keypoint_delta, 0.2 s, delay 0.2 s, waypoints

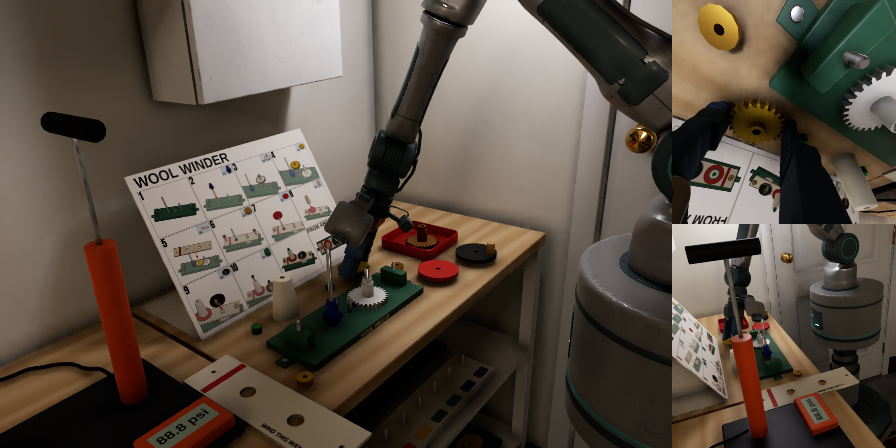R -3 494 984, -37 93 -4, -31 -16 -94, 63. Base. Camera 517, -2 37 93, 100 6 0

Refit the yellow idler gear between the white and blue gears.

R500468493497499486505503509 B501500500
